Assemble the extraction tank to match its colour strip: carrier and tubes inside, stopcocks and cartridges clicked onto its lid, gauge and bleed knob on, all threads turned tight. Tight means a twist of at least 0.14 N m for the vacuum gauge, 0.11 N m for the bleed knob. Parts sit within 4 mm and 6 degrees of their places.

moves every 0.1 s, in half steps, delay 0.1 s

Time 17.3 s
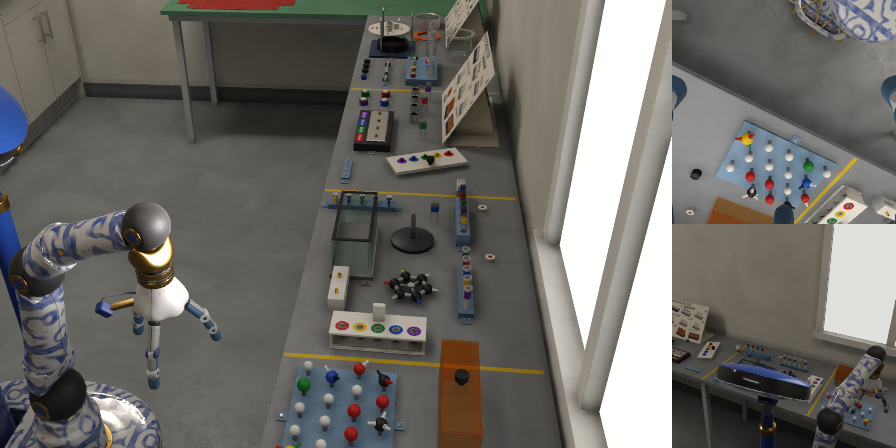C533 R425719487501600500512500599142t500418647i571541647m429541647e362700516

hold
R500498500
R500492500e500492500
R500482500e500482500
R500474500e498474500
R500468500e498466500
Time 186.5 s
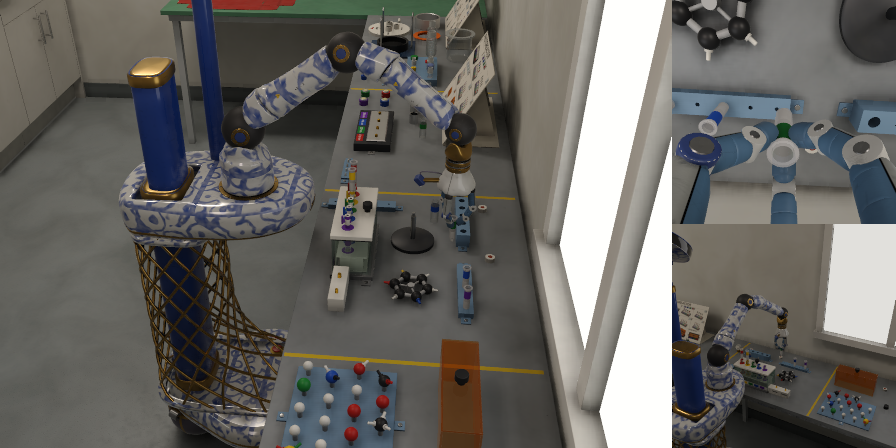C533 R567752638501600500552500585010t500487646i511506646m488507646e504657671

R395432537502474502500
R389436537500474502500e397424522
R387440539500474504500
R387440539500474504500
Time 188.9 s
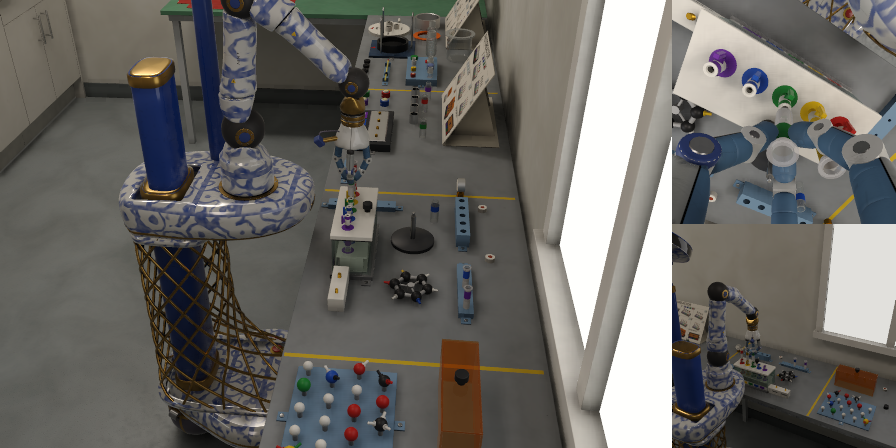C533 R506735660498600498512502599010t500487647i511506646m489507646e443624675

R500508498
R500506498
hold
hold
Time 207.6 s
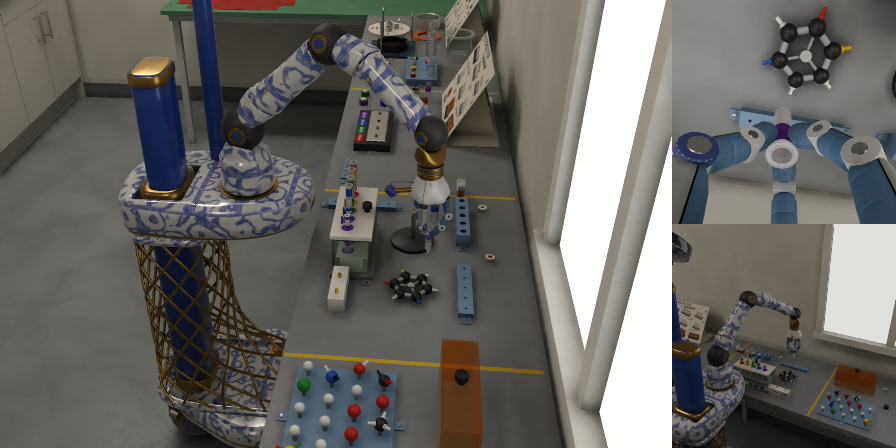C533 R549741611504600499542500591010t500486646i510506647m489507646e491646662

R403448560502476504500
R404448558502478504500i488490492
R402450558500478504500
R403456560500480504500
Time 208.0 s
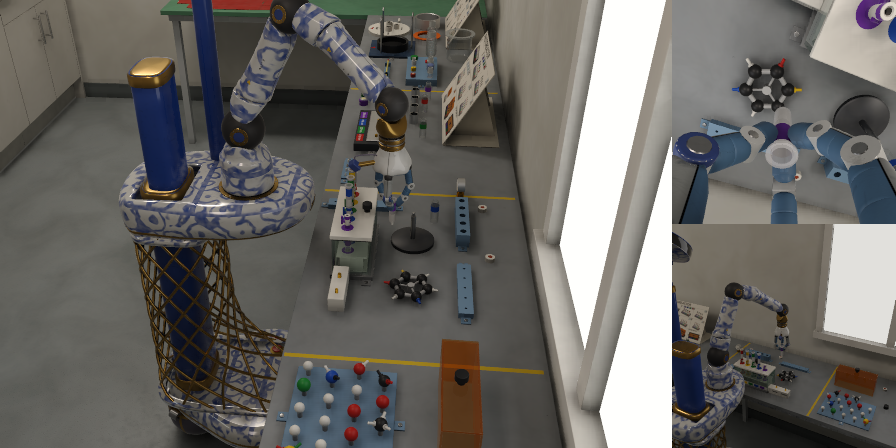C533 R525728626504600499524500597010t500486646i510506647m489507646e461628671

R404466558502482504500
R422494547502488504500
R443524535500494502500
R470540521500496502500i488490492m511492493
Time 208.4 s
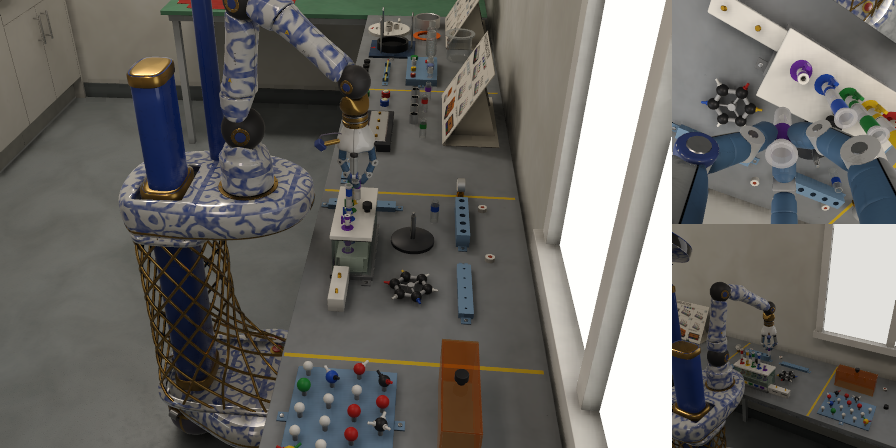C533 R508724637503600500513500599010t500486646i510506647m489507646e443624673

R489540507
R498524500
hold
hold
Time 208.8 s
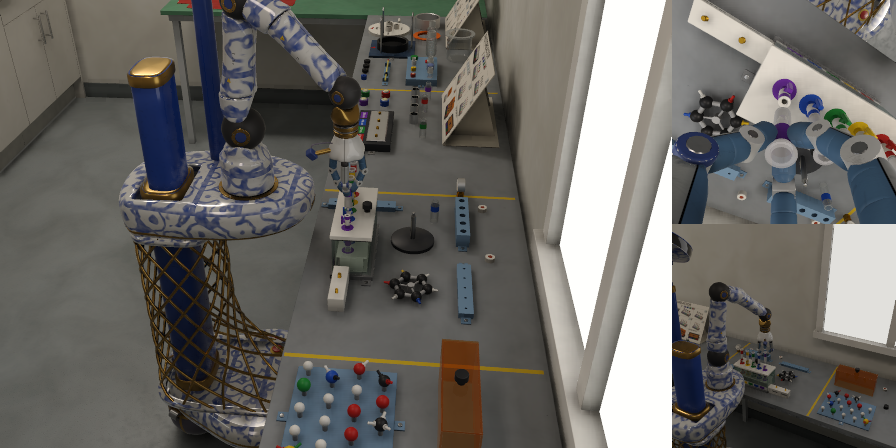C533 R504731639502600500511500599010t500486646i510505646m489506646e443624673

hold
R500504500500500502500
R500508500498500504500
R502510500498500504500
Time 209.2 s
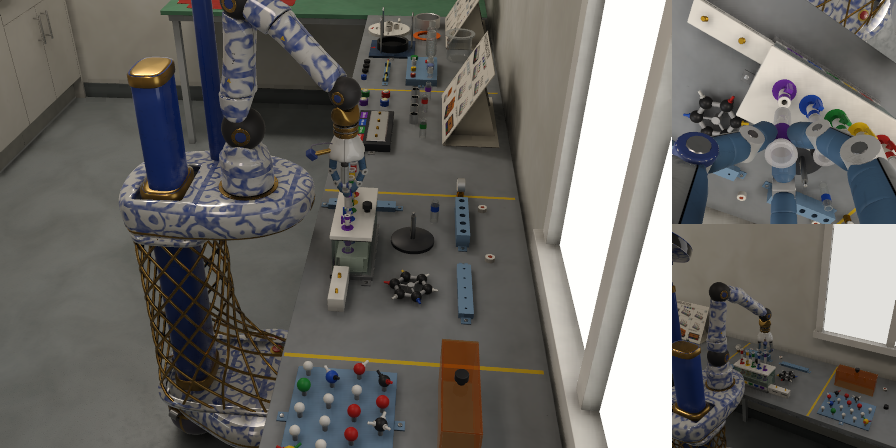C533 R503732639501600500512500599010t500486646i510505646m489506646e444625673

R500510500
R500508500
R500506500
R500508500
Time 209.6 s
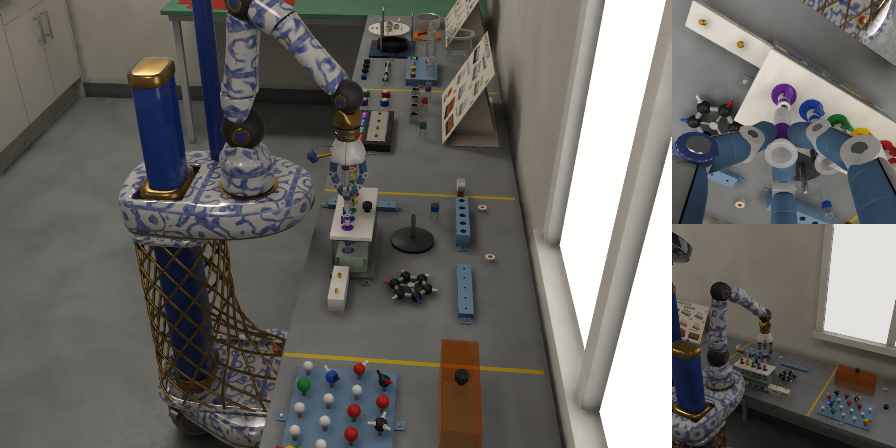C533 R504734639500600499512501599010t500486646i510505646m489506646e446625673

R500508500
R500508500i489490493m510492494
R500508500
hold
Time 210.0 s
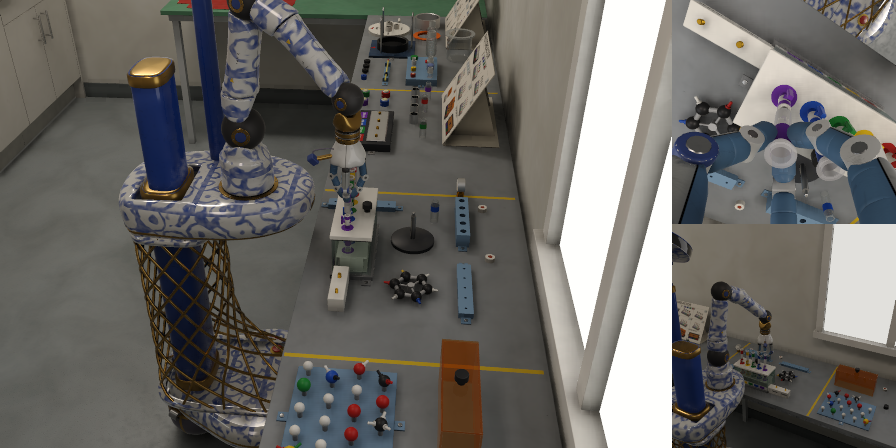C533 R504736639500600499511501599010t500486646i510505646m489506646e447625673

hold
R498508504t500514493i487489491m512491492
R498512506t500517491i483487487m517488489
R500514504t500518491i482487487m517488489
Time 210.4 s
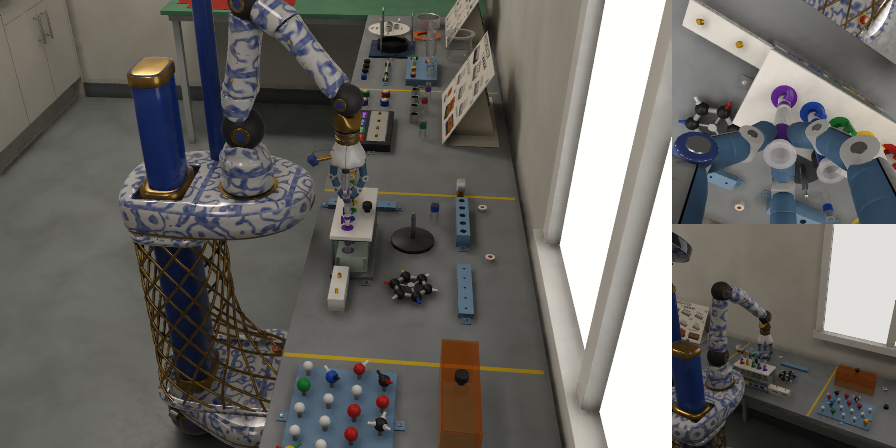C533 R503736640500600499512501599009t500486646i510505646m489506645e448625673

R500516502m517488488
R500518500
R500520500i483486488
R500516500m517489489
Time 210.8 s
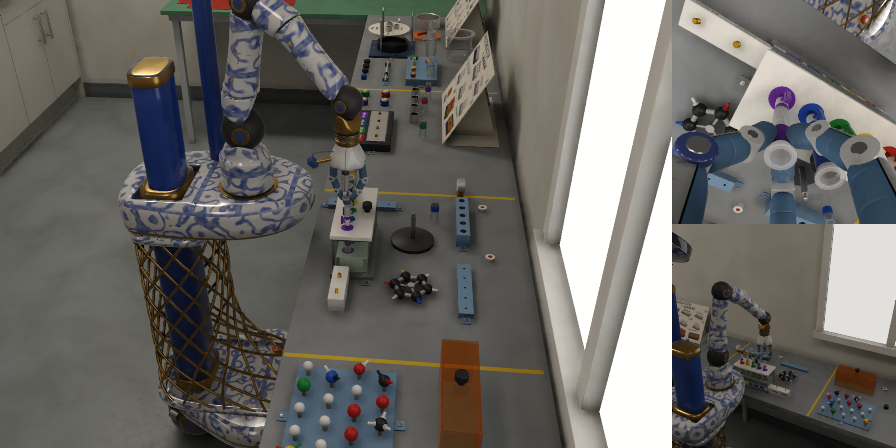C533 R504738640500600499512501599009t500486646i509505646m489505645e449625673

R500518500t500517491i480489486m519490488
R500518500
hold
hold
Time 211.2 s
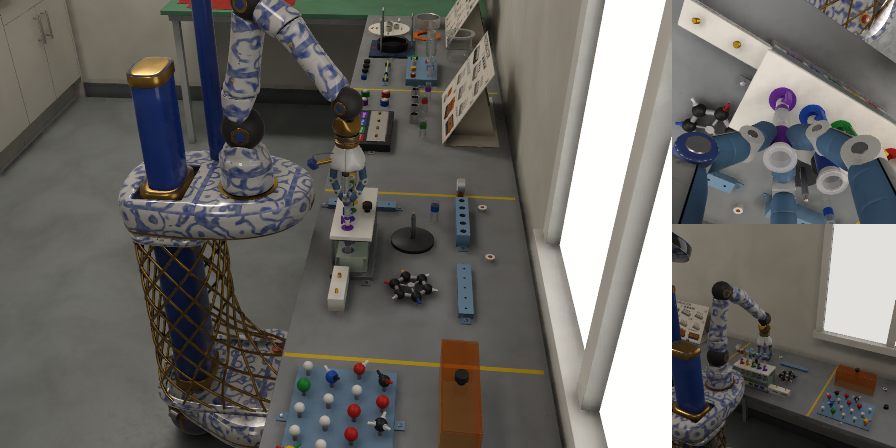C533 R504739640500600499512501599008t500486646i509505645m490506645e449625673

R500508502t500516492i482489488m517490489
R500500502t500514493i483490490m515491491
R500496500i485491491m514492492
R500494500t500513494m513492492
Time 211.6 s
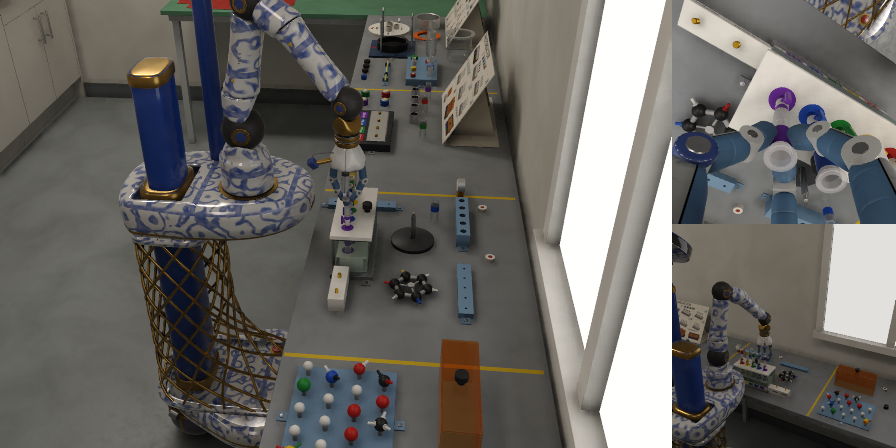C533 R504738640500600499512501599009t500485646i509506646m490506645e449625673

R500494500t500512494i486491491m513492492
hold
Ri486492492m512493493
Rt500512495
Rt500509496i490494494m509494495
Rt500503499i496498498m503498498
